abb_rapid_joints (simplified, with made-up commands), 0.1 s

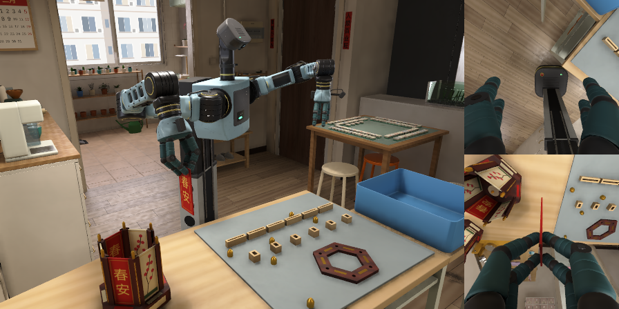R joints 84 138 -67 106 -80 86 90, 194 -647 314, 33 -18 -93, 50 86 1, 0, tips 18 -7 130, 19 6 131, -19 6 131, -19 -7 131. L joints 108 41 -90 106 -73 98 -24, 430 129 291, 0 0 -100, 0 -100 0, 112, tips 19 66 131, 19 -66 131, -19 -66 131, -19 66 131. Torso joints 754. Base. Camera 606 -1351 620, -35 88 -32, 93 37 -1
T_ROB_R: MoveAbsJ [84.5,138.3,-66.5,105.9,-79.8,85.6,90.4], v10, fine, tool0;
T_ROB_R: g_MoveTo 0.0;
T_ROB_R: Set_thumb [18.2,-7.2,130.1];
T_ROB_R: Set_index [18.6,6.3,130.6];
T_ROB_R: Set_middle [-18.6,6.2,131.3];
T_ROB_R: Set_ring [-18.6,-7.2,131.3];
T_ROB_L: MoveAbsJ [108.4,41.1,-90.0,106.3,-73.1,97.6,-23.6], v10, fine, tool0;
T_ROB_L: g_MoveTo 111.7;
T_ROB_L: Set_thumb [18.6,66.1,131.0];
T_ROB_L: Set_index [18.6,-66.1,131.0];
T_ROB_L: Set_middle [-18.6,-66.1,131.0];
T_ROB_L: Set_ring [-18.6,66.1,131.0];
Set_torso [754.1];
Set_base [0.0,0.0,0.0];

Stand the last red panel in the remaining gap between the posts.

T_ROB_R: MoveAbsJ [81.7,136.0,-65.2,91.3,-82.3,86.7,87.6], v600, fine, tool0;
T_ROB_R: Set_thumb [18.2,2.6,125.4];
T_ROB_R: Set_index [18.6,-12.3,120.6];
T_ROB_R: Set_middle [-18.6,-13.7,120.5];
T_ROB_R: Set_ring [-18.6,12.7,120.5];
T_ROB_L: MoveAbsJ [108.4,41.1,-90.1,106.4,-73.2,97.5,-23.6], v10, fine, tool0;
